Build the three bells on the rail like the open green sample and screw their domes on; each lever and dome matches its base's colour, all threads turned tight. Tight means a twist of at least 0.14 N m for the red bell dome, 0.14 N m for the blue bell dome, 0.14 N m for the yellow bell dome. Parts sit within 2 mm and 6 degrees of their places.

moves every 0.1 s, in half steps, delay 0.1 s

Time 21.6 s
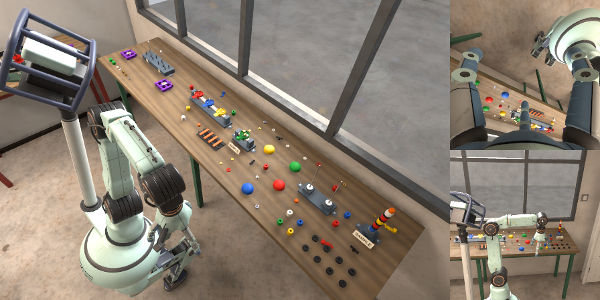C550 R467687328500600501429499571142t500418647i571541647m429541647e414638395

hold
R500496500
R500490498e497488496
R498480498e493476495
R495468497e488462492
R493458495502500498500e488456490
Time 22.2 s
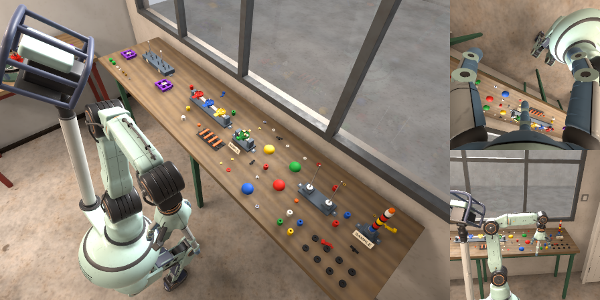C550 R467682327499600501430499571142t500418647i571541647m429541647e413634394

R492448491e490452490
R492444491502498498500e492454489
R493450493e492456489
R495458495502500500500e492456491
R495460495e492456491
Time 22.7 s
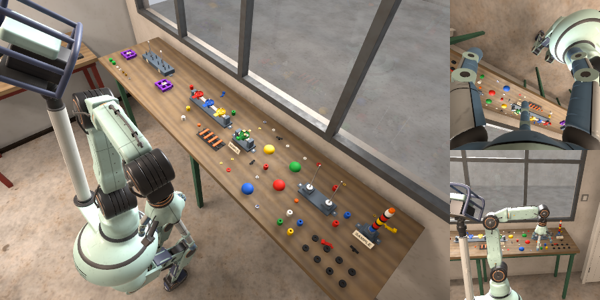C550 R465668325501600502429499570142t500418647i571541647m429541647e410621391

R495458495502500498500e493456493
R497456496502500498500e493456495
R498458498e495458495
R498460498e495460495
R498464498502500500500e495462497
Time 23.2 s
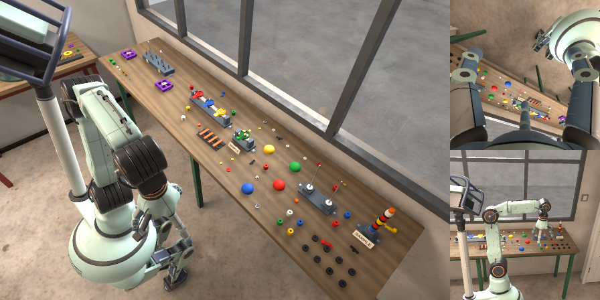C550 R464658324502600503429499571142t500418647i571541647m429541647e409612390

R500462500502500498500e497460496
R500462500e498460498
R500460500e498460498
R500460502502500500500e500460498
R502458502504500497500e500460498
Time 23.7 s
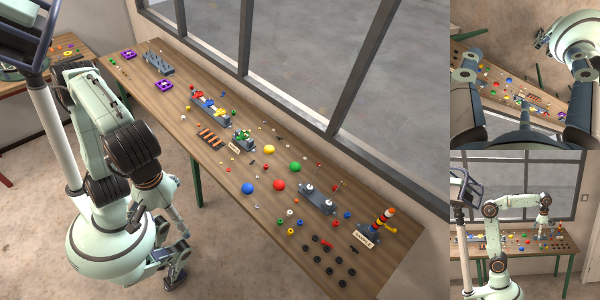C550 R464647324503600504429499571142t500418647i571541647m429541647e408601389

R502458502e500458498
R502460502502500498500e498458498
R502460502502500498500e498456498
R502456502502500498500e498454498
R503454504504500497500e498454498
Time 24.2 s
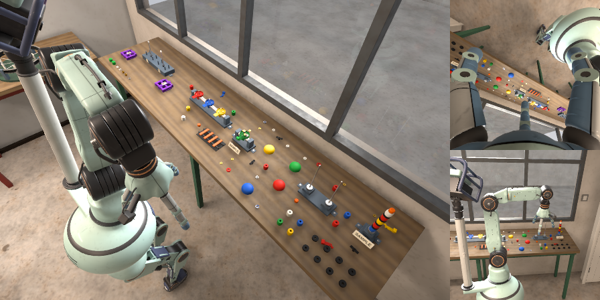C550 R464636325506600506429500571142t500418647i571541647m429541647e408590388

R503456504504500497500e498452498
R502464502504500497500e496452499
R502472502e496458499
R502486502502500498500e496478501
hold
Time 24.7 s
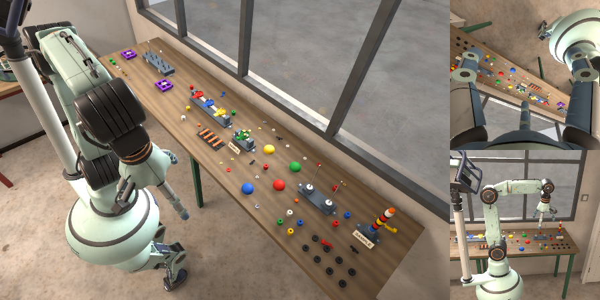C550 R466626326508599509429499571142t500418647i571541647m429541647e407576388

hold
hold
hold
hold
hold
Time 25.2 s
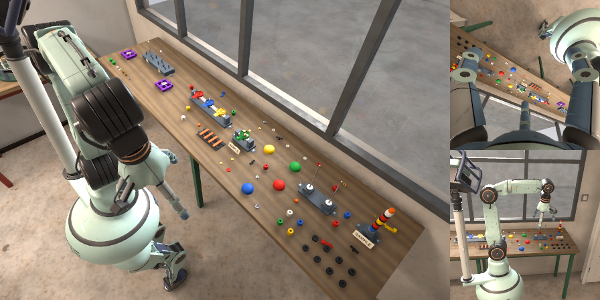C550 R465626325509599509429499571142t500418647i571541647m429541647e407577388

hold
hold
hold
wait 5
B503499499
B514496495
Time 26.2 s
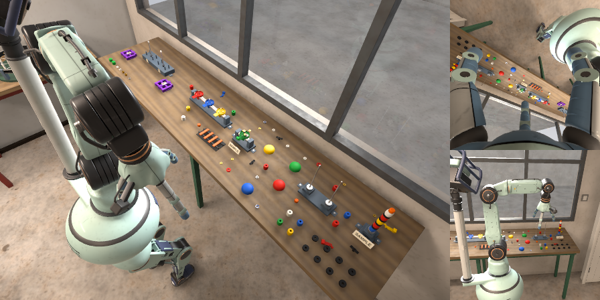C550 R465626325509599509429499571142t500418647i571541647m429541647e407577388

B529492489
B542488484
R512500508 B550486482
B550486482
B544488484
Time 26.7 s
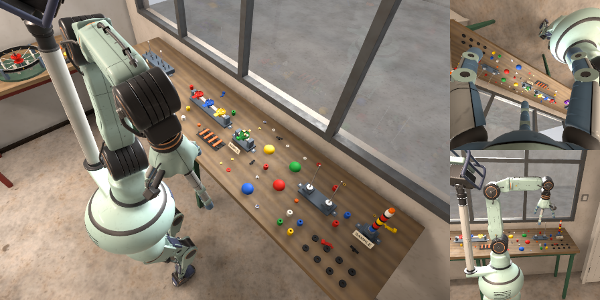C550 R480626333509599509433499574142t500418647i571541647m429541647e422577396

B531491488
B516496494
hold
hold
hold
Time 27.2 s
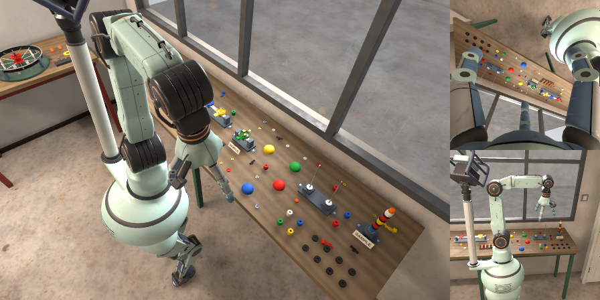C550 R489626336509599509435499576142t500418647i571541647m429541647e436577403

hold
hold
hold
hold
hold
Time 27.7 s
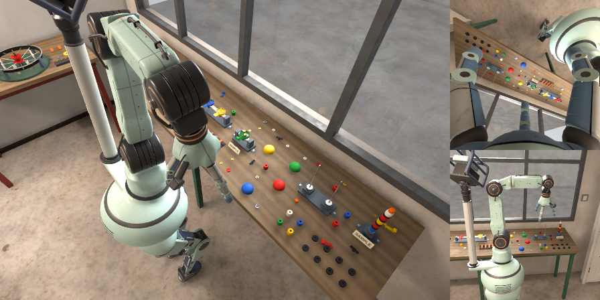C550 R489626336509599509435499576142t500418647i571541647m429541647e436577403

hold
R510508510500466500500t500502500i498499500m502499500
R523518522500434500500t500512500i490494500m510494500
R540532541500438500500i490494500m510494500
R556544557500456500500t500510500i491495500m509495500
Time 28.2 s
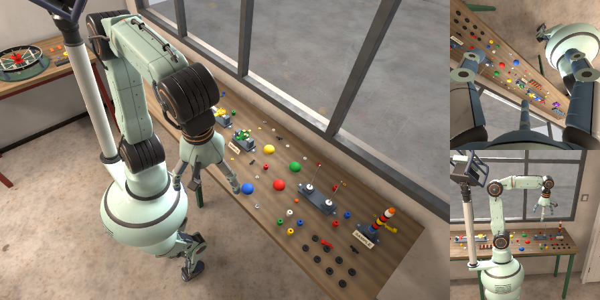C550 R492629340506599511415499553134t500425647i565537647m435537647e436576402

R567552571502464498500t500507499i491495499m509495499
R574558577504464497500t500506500i491495500m509495500
R578560579504464497500t500505500i491495500m509495500
R581562580504462497500t500506500i490494500m510494500
R579562583503454495500t500507500i490494500m510494500
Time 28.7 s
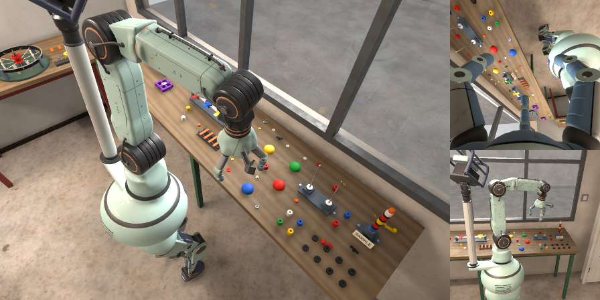C550 R511644359502599514402499520106t500436647i552530647m448530647e436576399

R577562581503442495500t500508500i490494500m510494500
R579562581503430493500t500508500i490494498m510494498
R581562582503422493500t500508500i490494494m510494494
R579562583503420493500t500508500i490494490m510494490
R579562583503420493500t500508500i489494488m511494488
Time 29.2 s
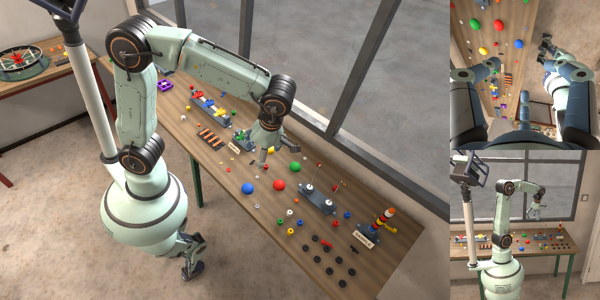C550 R533662384495599515412503452070t500449647i534519642m466519642e454578393

R579562583500420492500t500511495i490494491m510494491
R579564581500420492500t500512491i490495495m510495495
R579566581502418491500t500512488i491495498m509495498
R579568581502418491500t500513490i495497499m505497499
R576566579500420492500t500510494i497498500m503498500
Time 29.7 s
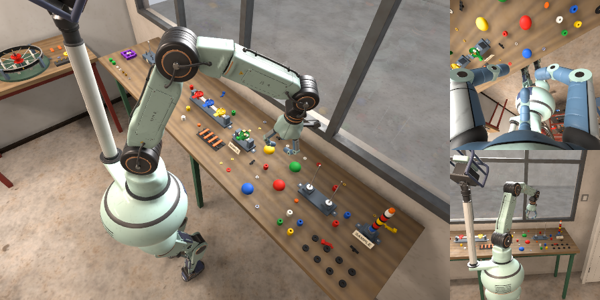C550 R552678403491599510463506407040t500465637i521512633m479512633e473585396

R576568579500420490500t500508497
R576568579500420490500t500505499
R574568579500420490500t500504500
R576568579500418488500t500496501i497499499m503498499
R576570579500420488500t500503500i499500500m501500500
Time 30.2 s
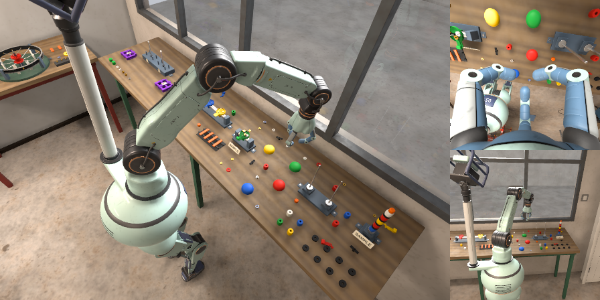C550 R572696424492600503537506407030t500476633i520511633m481511633e495601406

R576570577498426488500
R574572575498434490500i501500500
R568566568500454492500m499500500
R558560560501472494500
R543546543501486496500
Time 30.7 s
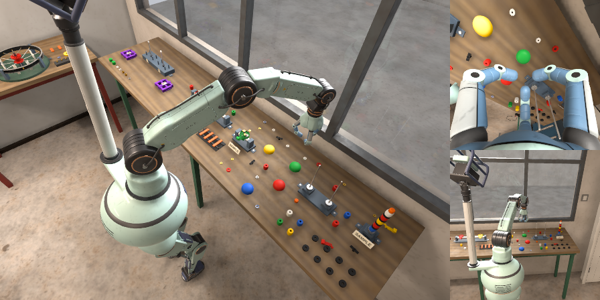C550 R591714444498600500582501443027t500478632i519511632m481511633e510626418

R530530527
R516512511502498498500
R505504503
hold
hold
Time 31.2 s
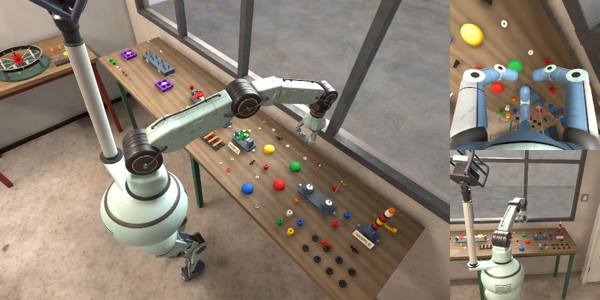C550 R596720449500600500585500447028t500478632i519511632m481511633e515639422

hold
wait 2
R504512499
R506526499
R510546500
R514562499
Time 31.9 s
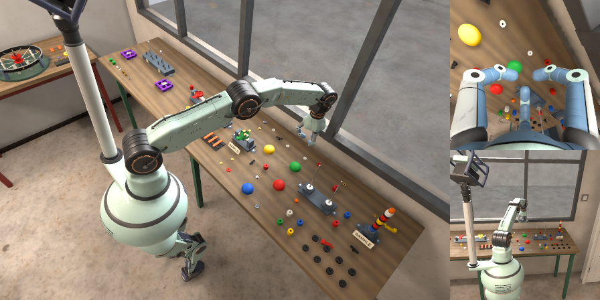C550 R597723449500600500585500447028t500478632i519511632m481511633e516641422

R516572499
R516568499
R512552500
R508534500
R504516499
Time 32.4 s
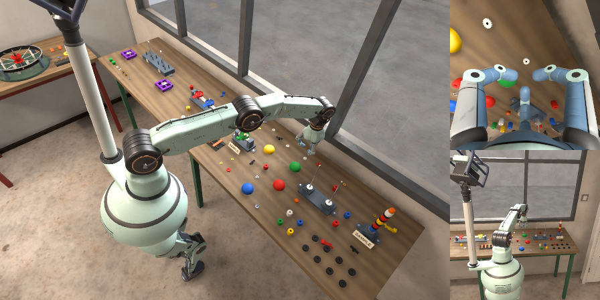C550 R600739449500600500585500447028t500478632i519511632m481511633e520657422

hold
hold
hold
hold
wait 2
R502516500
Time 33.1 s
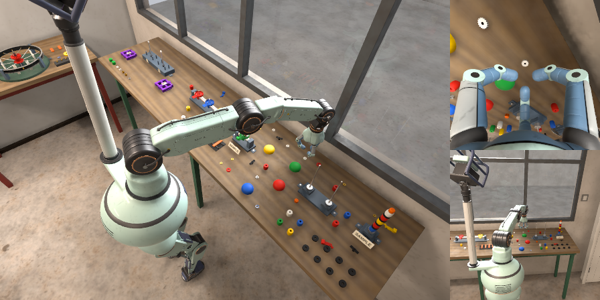C550 R601741449500600500585500447028t500478632i519511632m481511633e520659422

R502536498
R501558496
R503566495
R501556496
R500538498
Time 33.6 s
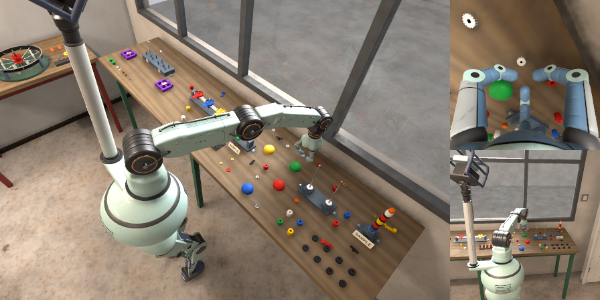C550 R601752448500600500585500447028t500478632i519511632m481511633e521669422

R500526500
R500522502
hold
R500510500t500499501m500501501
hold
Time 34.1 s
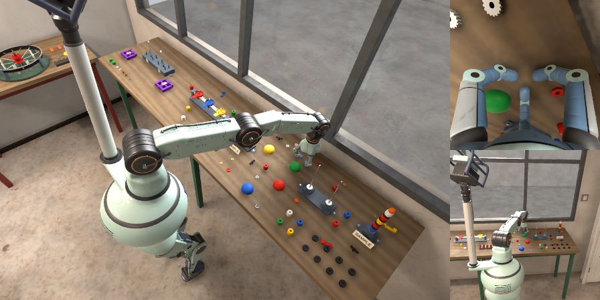C550 R601758448500600500585500447027t500479632i519511632m481510632e521676422

hold
R500502500i500501501
R500494500m500501502
R500478500
R500464500
R500462500m500500499
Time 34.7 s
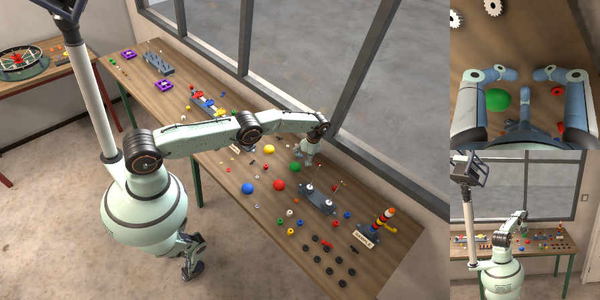C550 R601755448500600500585500447028t500478633i519512633m481511633e521670422

R500472500i500499500m500500499
R500484500
hold
R500500500498500500500
hold
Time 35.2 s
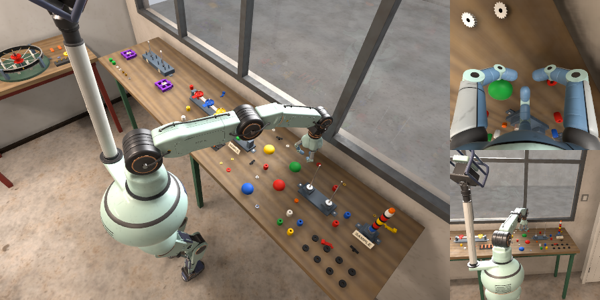C550 R601750448500600500585500447028t500478633i519511633m481511633e521666422

hold
R498484498
R495466495
R485438487
R473420479
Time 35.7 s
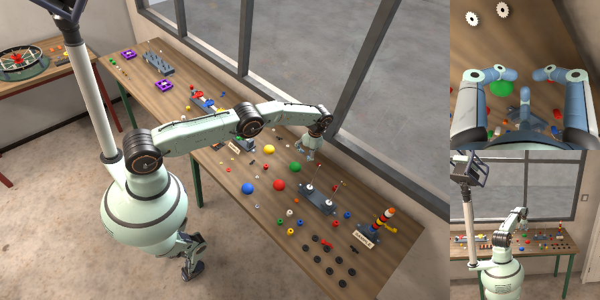C550 R601747448500600500585500447028t500478633i519511633m481511633e521662422

R466408474
R466414474
R475434478
R483458487
R493482493
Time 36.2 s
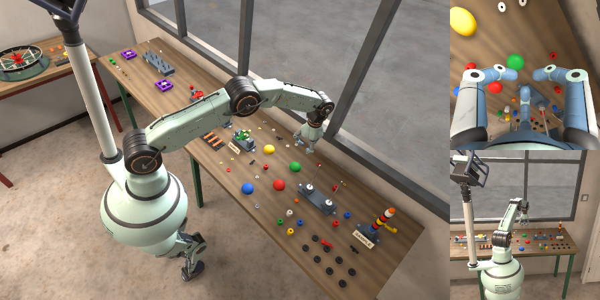C550 R593724441501600500585499447028t500478633i519511633m481511633e514631418

R498494498
hold
hold
hold
B501495500
B502487500
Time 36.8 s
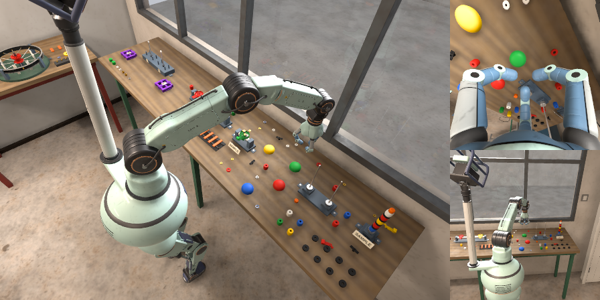C550 R592723441500600500585500447028t500478633i519511633m481511633e513631418

R504502497 B504481500
B504480500
B503486500
hold
hold
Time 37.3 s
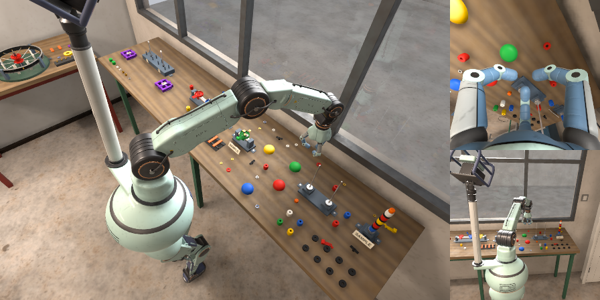C550 R600723435500600500585500447028t500478633i519511633m481511633e520631413

hold
hold
hold
hold
hold
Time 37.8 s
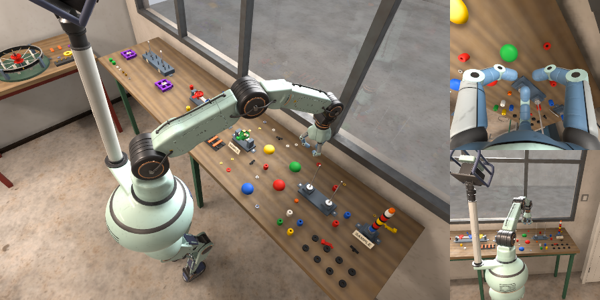C550 R599723436500600500585500447028t500478633i519511633m481511633e520631413

R502510508500482500500
R503522514500462500500
R503530516500438500500
R503528518500420500500
R503528518500410498500
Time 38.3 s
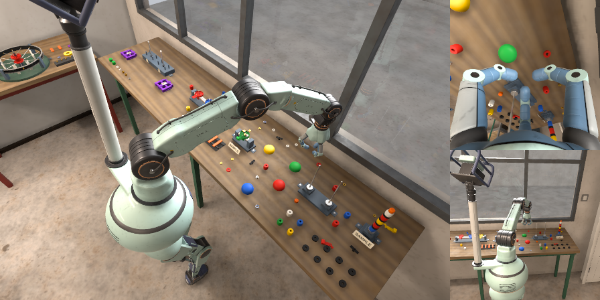C550 R599728438500600500598500479028t500478633i519511633m481511633e521636415

R501528518500408498500
R501528518498410500500
R503528518498408500500
R505528517500408500500
R503528518500408500500
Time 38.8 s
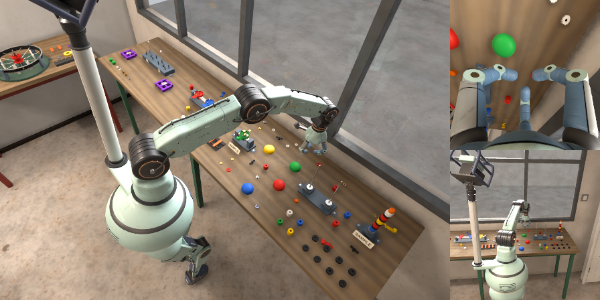C550 R600735443500600499580500560028t500478633i519511633m481511633e523643418

R501528516500410500500
R503528516500412498500
R503528516500430498500
R503524516500452500500
R502514510500474500500
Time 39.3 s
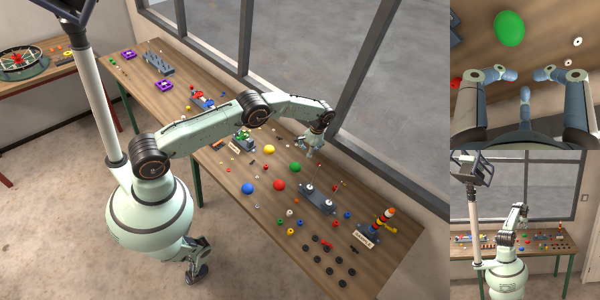C550 R601742447500600500522500598028t500478633i519511633m481511633e524649420

hold
R500500500
hold
hold
hold
hold
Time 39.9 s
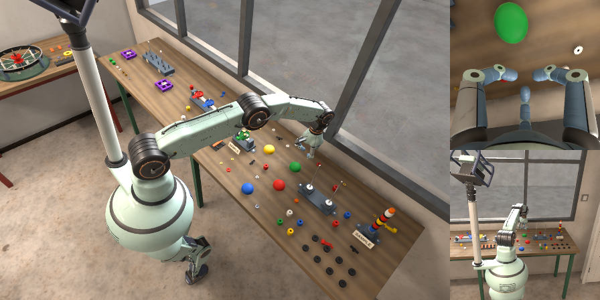C550 R601744448500600500510500599028t500478633i519511633m481511633e524651420

R490498510500496500500
R476498525500486500500
R460496544500466500500
R444496560500446500500
R438498569500434500500
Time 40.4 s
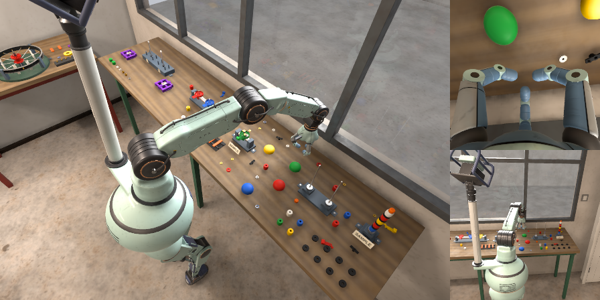C550 R593743457500600500487500599028t500478633i519511633m481511633e520645425

R439502567500436500500
R455504549500456500500
R471502530500478500500
R485502515
hold
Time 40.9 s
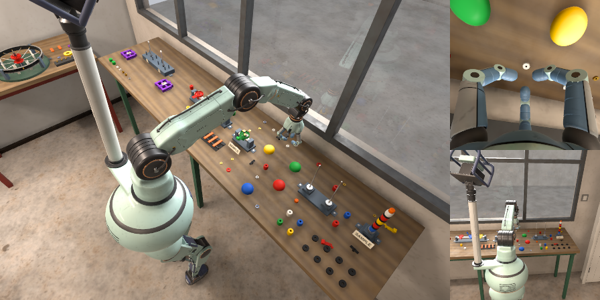C550 R583744469501600500453500588028t500478633i519511633m481511633e515640431

hold
hold
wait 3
R500514502
R503532506
R503550507
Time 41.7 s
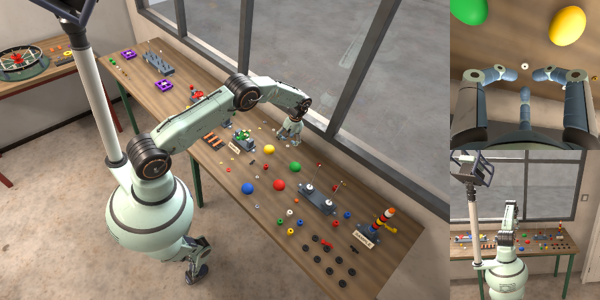C550 R583746469500600500454500589028t500478633i519511633m481511633e516643432

R505556507
R503548504500500500500
R500532500
R500522500500500500500
R500516500
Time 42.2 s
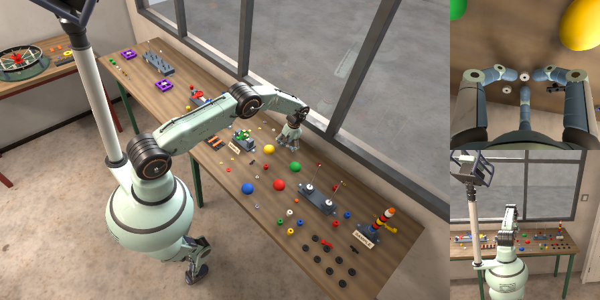C550 R583757470500600500454500589028t500478633i519511633m481511633e517651433

R500512500
hold
Ri500501501
Rt500500501
R498508500
R498502498
R498494498m500499501
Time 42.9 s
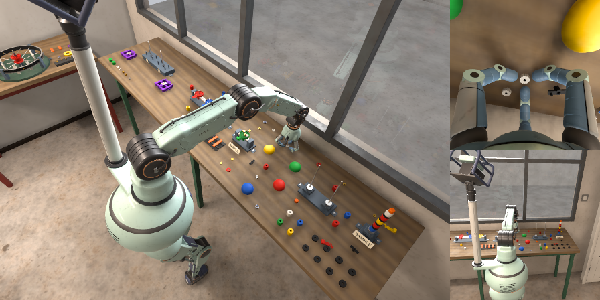C550 R583758470500600500454500589028t500478632i519511632m481511632e518652433

R498494498i501501502
Ri501500500
hold
hold
Rt500505500i495497500m505498500
Ri496498500
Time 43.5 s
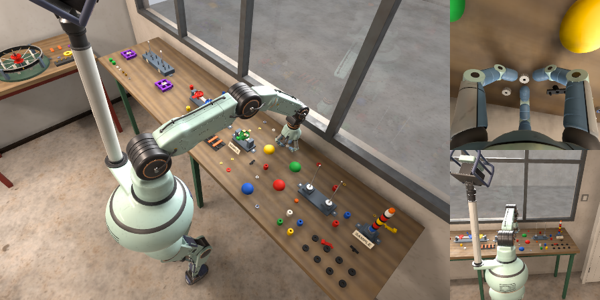C550 R583757470500600500454500589028t500478633i519511633m481510633e517650433

Rt500505500i496498500m505498500
Rt500504500i495497500m505497500
Rt500504500m505497500
Rt500504500i496497500m505497500
Rt500505500i498499500m503498500
